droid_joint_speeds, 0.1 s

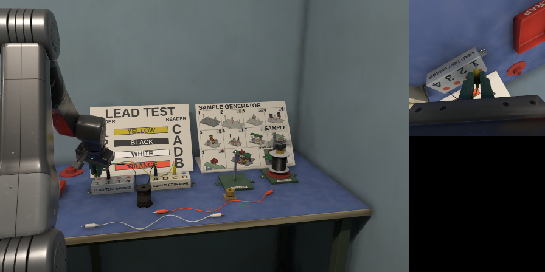R joints -52 38 88 14 22 13, 462 444 95, 26 48 -84, -51 80 30, 11. Torso joints 395. Base. Camera -83 -516 535, 73 62 -29, 65 -76 0

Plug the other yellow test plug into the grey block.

[0.04, -0.04, 0.10, 0.69, -0.50, -1.45, 1.00, 0.000, 0.000, 0.000, 0.00]
